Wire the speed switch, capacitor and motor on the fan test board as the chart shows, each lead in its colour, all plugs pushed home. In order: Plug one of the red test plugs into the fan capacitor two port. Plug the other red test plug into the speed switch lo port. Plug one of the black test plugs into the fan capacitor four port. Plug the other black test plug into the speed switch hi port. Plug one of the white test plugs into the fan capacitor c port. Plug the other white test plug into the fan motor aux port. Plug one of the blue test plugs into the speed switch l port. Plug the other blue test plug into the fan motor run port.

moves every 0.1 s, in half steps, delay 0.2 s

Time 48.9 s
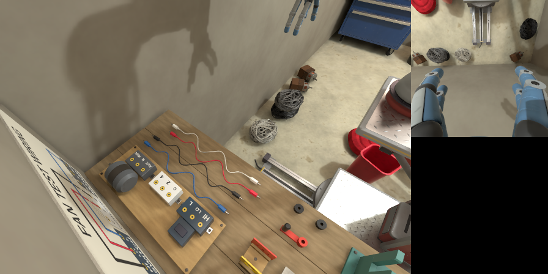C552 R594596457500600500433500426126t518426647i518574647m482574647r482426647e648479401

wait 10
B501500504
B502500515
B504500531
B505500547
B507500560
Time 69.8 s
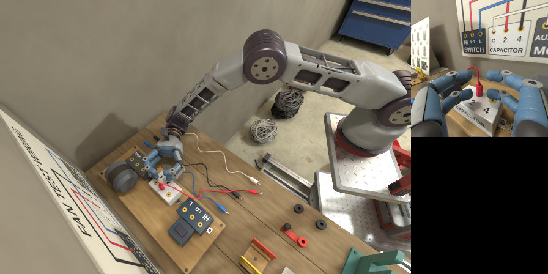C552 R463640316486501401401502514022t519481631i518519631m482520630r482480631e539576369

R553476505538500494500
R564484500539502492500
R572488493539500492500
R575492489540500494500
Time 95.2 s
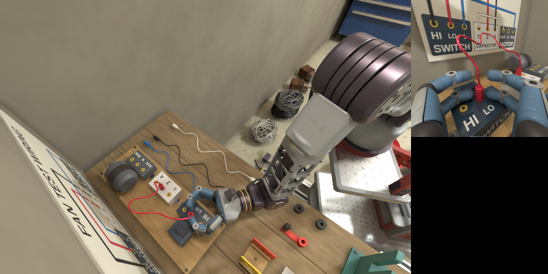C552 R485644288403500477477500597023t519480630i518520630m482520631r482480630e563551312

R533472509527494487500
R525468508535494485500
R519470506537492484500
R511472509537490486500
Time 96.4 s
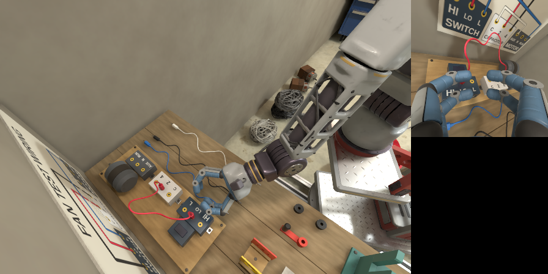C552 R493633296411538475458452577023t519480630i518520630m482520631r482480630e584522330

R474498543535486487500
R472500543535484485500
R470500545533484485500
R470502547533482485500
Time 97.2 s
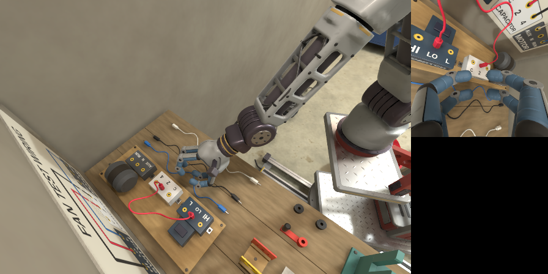C552 R483634315427566483433433533023t519480630i518520630m482520631r482480630e585518342

R470502545529476483500
R470502547527476483500
R468502547525474484500
R468502545522472482500
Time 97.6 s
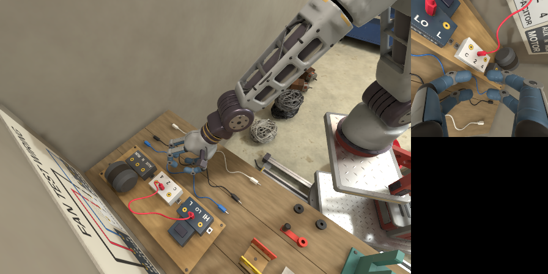C552 R477634324437577487422438508023t519480630i518520630m482520631r482480630e582520346

R470504545522470482500
R470502545522470482500
R470504545520470482500
R470502543518470482500
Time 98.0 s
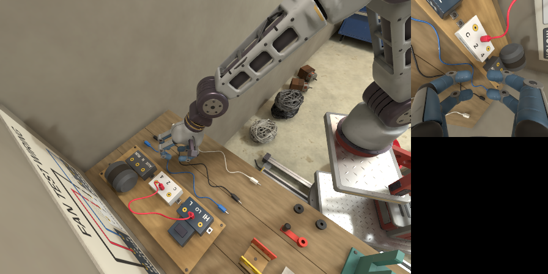C552 R471635333450586490416448482023t519480630i518520630m482520631r482480630e577523349

R470506543518468482500
R470506545516466482500
R470510543514466483500
R472512543512468481500
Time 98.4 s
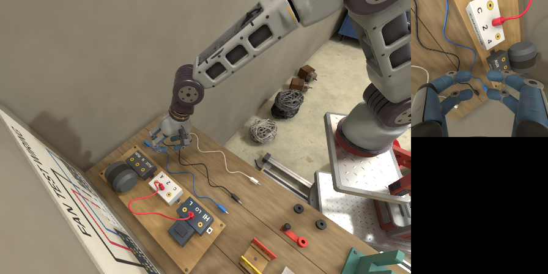C552 R465636342463593492417463458023t519480630i518520630m482520631r482480630e569529353

R472518541512468481500
R472522541512466481500
R472526541510466481500
R474532541508466481500
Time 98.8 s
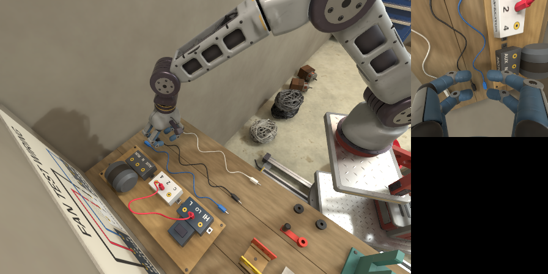C552 R460639351477597494426479437023t519480630i518520630m482520631r482480630e560538356

R474536539506466481500
R473542537506466481500
R475546535504468482500
R481544528502472484500
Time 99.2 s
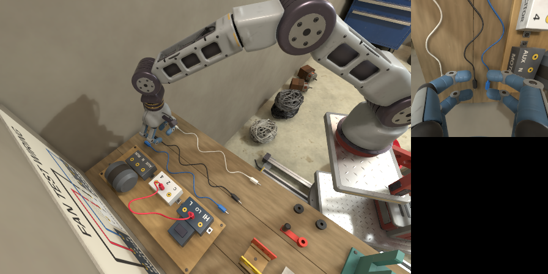C552 R455645359491600497441492419023t519480630i518520630m482520631r482480630e550552359

R486536521501478488500
R491522511
R496512504
hold
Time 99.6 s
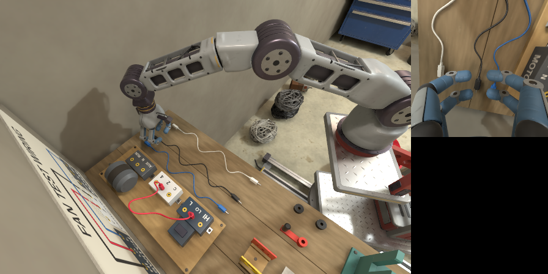C552 R451653365504600498458500409023t519480630i518520630m482520631r482480630e541569362

hold
hold
R498518500500504500500
R498534500500508500500
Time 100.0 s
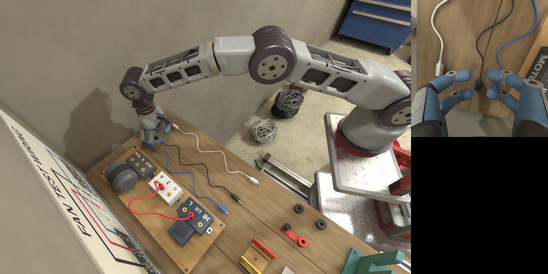C552 R451655366504600498459500409023t519480630i518520630m482520631r482480630e540571362

R498544500500508500500
R500538500
R500538500
R500530500
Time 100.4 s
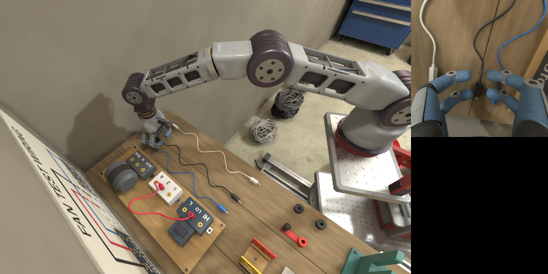C552 R451660366504600498456500410023t519480630i518520630m482520631r482480630e540574362

R500518500
Rm500500501r500500501
hold
hold
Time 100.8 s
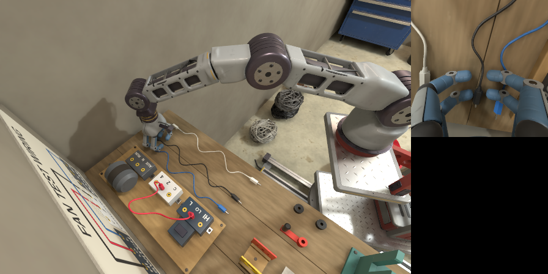C552 R450665366503600498455500410023t519480630i518520630m482519629r482481629e539576362

Rt500504500i500497500m500498501r500502501
Rt500505500i500495500m500496501r500504501
hold
Rt500503500i500495500r500504501
Rt500503500i500495500m500496501r500504501
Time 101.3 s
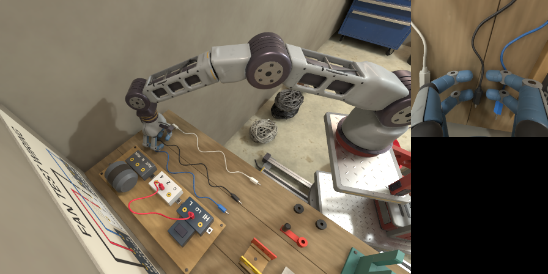C552 R450665366503600498456500410018t519483630i518517630m482519629r482482629e539575362

Ri500495500
Rt500503500i500495500m500496501r500504501
Rt500503500i500495500m500501501r500499501
Rt500503500i500495500
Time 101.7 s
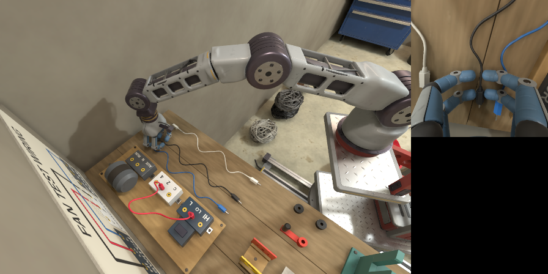C552 R450665366503600498456500410009t519487630i518512631m482515629r482486629e539575362

Rt500503500i500495500
Rt500504500i500495500
Ri500495500
Rt500504500i500495500
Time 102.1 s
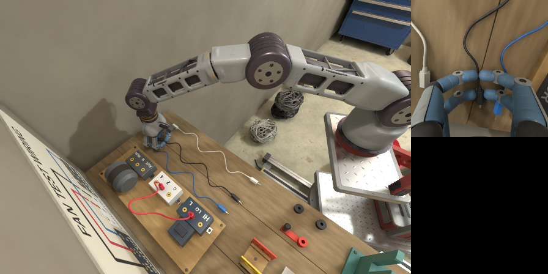C552 R450665366503600498455500410001t519490630i518507631m482515629r482486629e539575362

Rt499500500i500499499m500501501
Rt499503498i500494497m500496499r500504499
Rt500506495i500490493m500491496r500509496
Rt500508495i500487492m500489495r500511495
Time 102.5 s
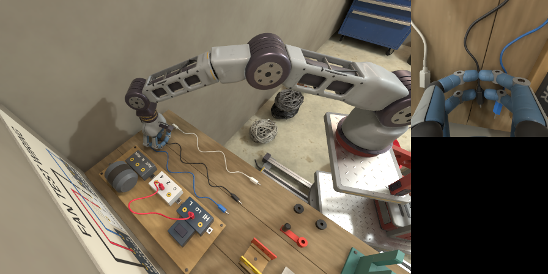C552 R450665366503600498455500411000t519492631i518506631m482515630r482486630e539576362

hold
R502504500
R502494500
R500484500
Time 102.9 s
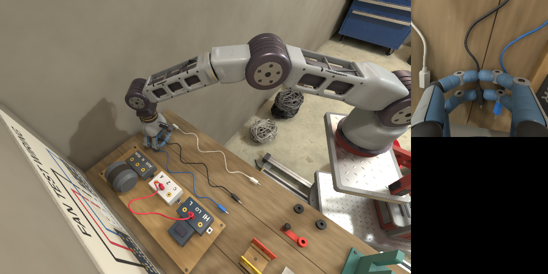C552 R450665366503600498455500411000t518492630i518506630m482513629r482488629e539576362

R500476500i500487492m500490496
R500476500
R500478500r500510495
R500484500m500490495
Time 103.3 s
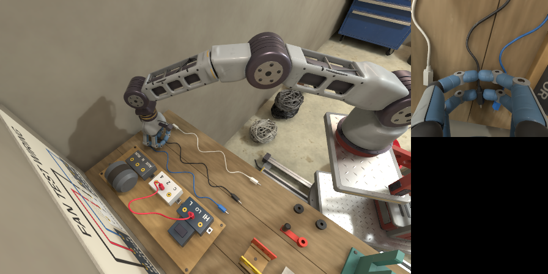C552 R451662366504600498455500411000t518492631i518506631m482513629r482488629e539575362

R500490500
hold
R500498500
hold
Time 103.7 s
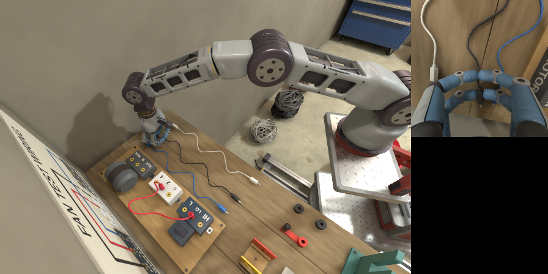C552 R451659366504600498455500411000t518492631i518506631m482513629r482487629e540573362

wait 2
R500484496490510501500
R501470490480518502500
R503460486472524503500
R504464480470524501500
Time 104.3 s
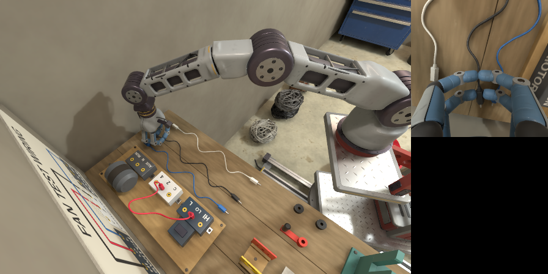C552 R451658365504600496454498411000t518492631i518506631m482513629r482487629e540572363

R506468479468526499500
R506472477468526497500
R506476475468524497500
R503478474467524495500
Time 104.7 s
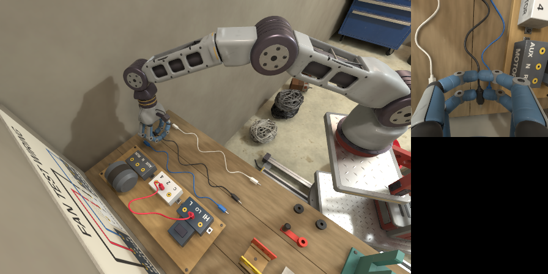C552 R451651361500597476439481423000t518492631i518506631m482513629r482487629e542567367

R503478474467524493500
R505482473467524493500
R507484473467522493500
R505486471465522491500
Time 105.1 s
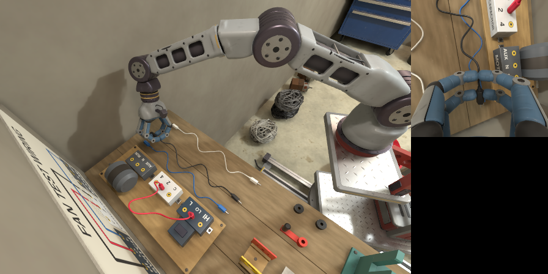C552 R452646356498591458428469438000t518492631i518506631m482513629r482487629e544564371

R503488470465522489500
R505488471467520487500
R507488471467518487500
R507490471465518487500
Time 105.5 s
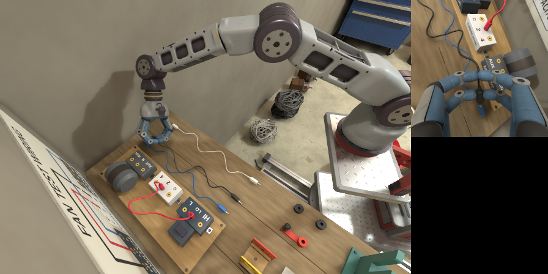C552 R453643349494577437416461461000t518492631i518506631m482513629r482488629e545563374

R505490469464518485500
R505490469466516485500t500508495
R505492469466514483500
R507490469464514483500
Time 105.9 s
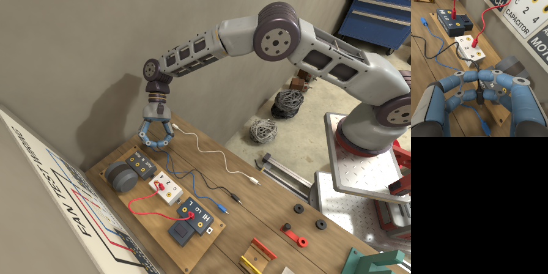C552 R454640342491561421409463481000t518492631i518506631m482513629r482488629e545564376

R505492469464512483500
R505488469464512483500
R505490467464510481500
R507490465464508479500
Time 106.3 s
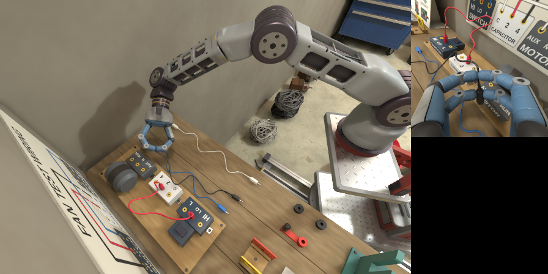C552 R456637336489542410404471498000t518492631i518506631m482513629r482488629e544566376

R504494461464506481500
R502496458466506481500
R501502448466504481500
R498506442468504483500
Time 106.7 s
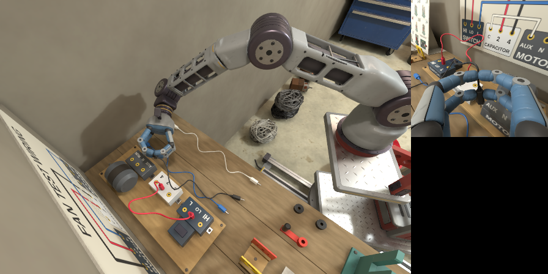C552 R456634329487520403402486510000t518492631i518506631m482513629r482488629e542570375

R496510442475502486500i500487492
R495512448481502490500
R495510468
R497508488496500498500
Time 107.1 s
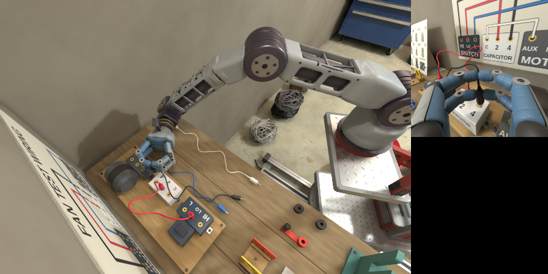C552 R456635319486503401401499514000t518492631i518505631m482513629r482488629e539576370

hold
R500502500
hold
hold
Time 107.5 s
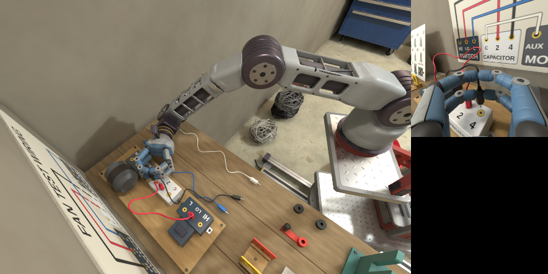C552 R455636314486497401401503514000t518492631i518505631m482513629r482488629e538580368

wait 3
R500506502
R502510502
R500514502
R500514500
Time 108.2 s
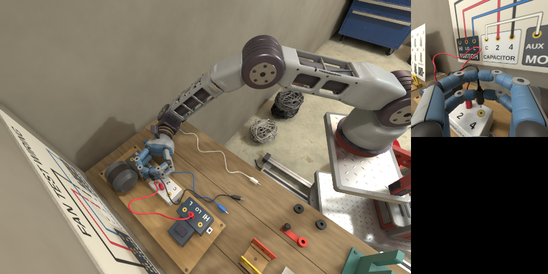C552 R456636313486497401401503514000t518492631i518505631m482513629r482488629e538580368

R500514500
R500512500
R500512500
R500512500
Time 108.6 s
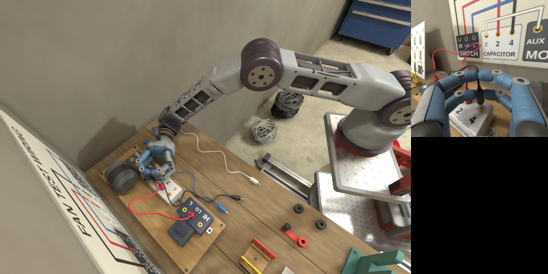C552 R456639314486497401401503514000t518492631i518505631m482513629r482488629e538582368

R500510500
hold
R500508500
hold
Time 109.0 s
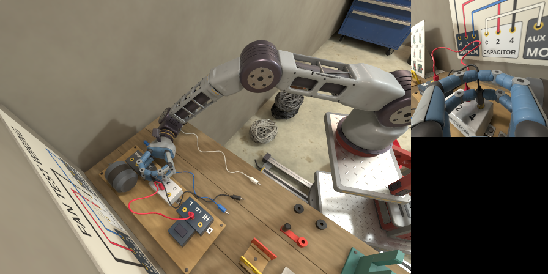C552 R456641314486497401401503514000t518492631i518505631m482513629r482487629e537583368

hold
hold
hold
Rt500509494
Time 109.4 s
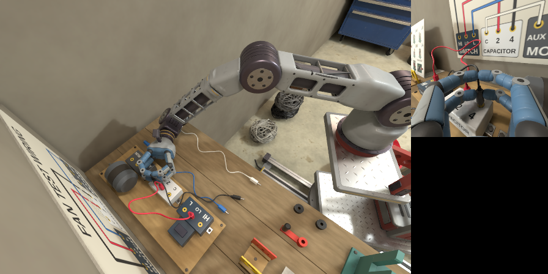C552 R456642314486497401401503514000t518491631i518505631m482513629r482487629e537583368

hold
Rt500511493i500484489m500487493r500514493
R500508500t500516488i500477481m500479486r500521486
R500512500t500517487i500475480m500477485r500523485
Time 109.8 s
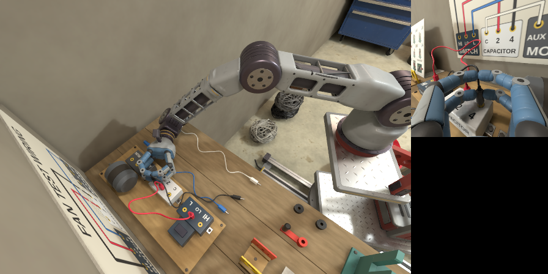C552 R456642314486497401401503514000t518491631i518505631m482513629r482487629e537583368

R500518500m500478485r500522486
R500522500t500515490i500478484m500482489r500519489
R500524500t500513491i500480486m500484491r500517491
R500524500t500514490i500479485m500483490r500518490
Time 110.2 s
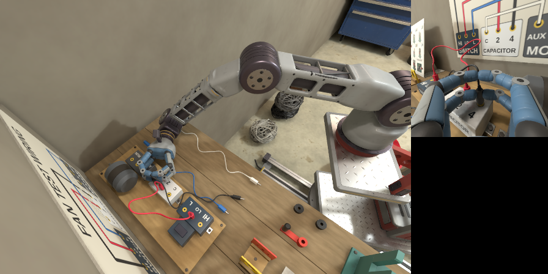C552 R456642314486497401401503514000t518492631i518505631m482512629r482488629e537584368

Rt500515489i500478484m500482489r500519489
Ri500478483r500520488
Rt500516488i500477482m500481488r500520487
Ri500476481m500480487r500521486
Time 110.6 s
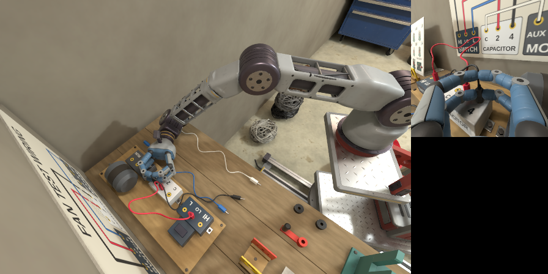C552 R456644314486497401401503514000t518492632i518505631m482511629r482488629e537586368

Rt500517487r500522486
R502512498t500514489i500480484m500483489r500519488
R502506498t500503495i500494493m500493496r500508495
R502502498t500492499i500509498m500504500r500496500
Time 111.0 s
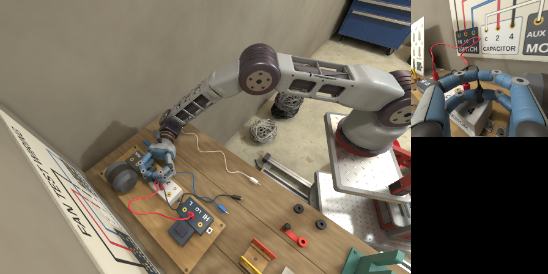C552 R456644314486497401401503514000t518492632i518505631m482511629r482488629e537585368

Rt500489500i500514499m500508501r500492501
Rt500488501i500517501m500509502r500491502
Rt500494500i500510501m500508502
Rt500499500i500503501m500503501r500498501
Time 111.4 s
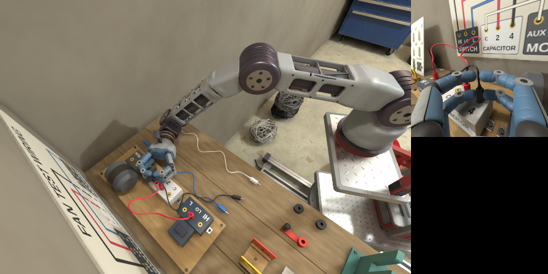C552 R456644314486497401401503514009t518486630i518511629m482514629r482486629e537585368

Rm500499500
hold
R500498504m500499500
R502490524502500498500
R506480544505500493500
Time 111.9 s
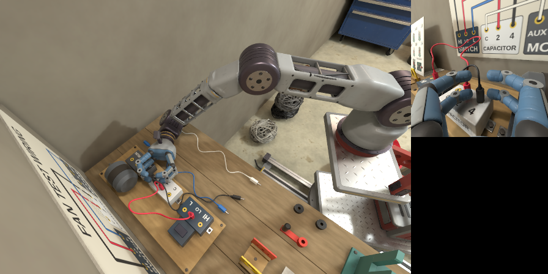C552 R456644314486497401401503514023t518480631i518520631m482520631r482480631e537585368

R507468548510502483500
R505464536518502474500
R506464525521502468500
R510468517523504466500
